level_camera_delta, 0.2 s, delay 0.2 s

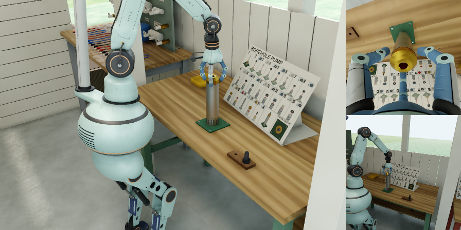R 141 647 1468, 0 100 0, 22 0 97, 67, tips 0 -42 147, 36 21 146, -36 20 146. Base. Camera 880, -3 49 87, 100 6 0

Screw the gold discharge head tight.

R500500500500504500487t500508500i494496500m506497500
